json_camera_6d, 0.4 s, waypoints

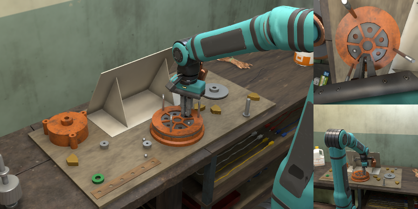R 100 22 1387, 0 84 54, -87 -26 41, 8. Camera 841, 0 -84 -54
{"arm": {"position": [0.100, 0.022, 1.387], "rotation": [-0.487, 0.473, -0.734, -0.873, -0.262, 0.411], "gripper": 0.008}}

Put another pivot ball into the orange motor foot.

{"arm": {"position": [0.100, 0.026, 1.388], "rotation": [-0.487, 0.473, -0.734, -0.873, -0.262, 0.411], "gripper": 0.000}}
